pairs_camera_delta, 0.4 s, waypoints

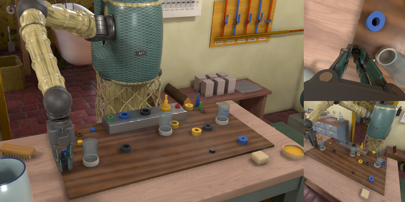R -300 210 1144, -3 91 42, 91 -15 38, 22. Camera 731, 3 -91 -42

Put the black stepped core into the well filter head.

position x=+20 y=-84 z=-15 rotation rx=-0.1 ry=+0.1 rz=-0.1 grip=-12
